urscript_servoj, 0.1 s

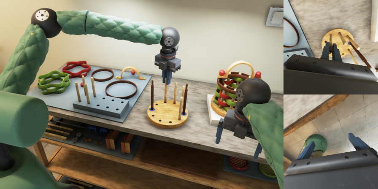R joints 116 83 -87 123 -71 112 -136, 524 -486 138, 0 0 -100, 0 -100 0, 110. L joints 128 12 -114 87 128 -80 53, 762 -109 147, 1 1 -100, -18 -98 -1, 11. Torso joints 353. Camera -93 -517 718, 70 44 -57, 53 -85 -1
servoj([2.0331, 1.4436, -1.5184, 2.1435, -1.2337, 1.9599, -2.3739]) # right
rq_move(0) # right
servoj([2.2333, 0.2148, -1.9851, 1.5125, 2.2265, -1.4028, 0.9281]) # left
rq_move(230) # left
set_torso([0.353])

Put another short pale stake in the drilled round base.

servoj([2.2286, 0.2169, -1.9867, 1.5196, 2.2205, -1.3963, 0.9322]) # left
rq_move(255) # left
